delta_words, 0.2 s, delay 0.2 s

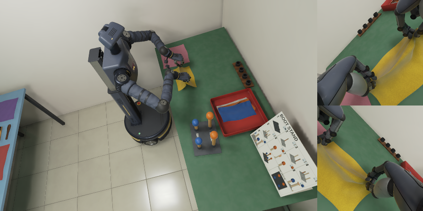R -76 1410 1066, 5 100 1, 93 -5 37, 0, tips 17 48 121, 23 61 125, 6 63 124, -10 43 56, -22 42 51. L -107 1410 1243, 5 100 1, -100 5 4, 0, tips 15 -37 124, 24 -48 125, 6 -48 124, -10 -43 56, -22 -42 51. Base. Camera 1489, -18 84 51, 98 21 0

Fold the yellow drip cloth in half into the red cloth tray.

R right 21 up 33 away 4 tipaway 1 tipright 3t500508497i499495499m500495498r499500501l500500500 L right 20 up 33 away 4 tipright 3t501485495i498507497m500506497r500500500l501501500 B500500500
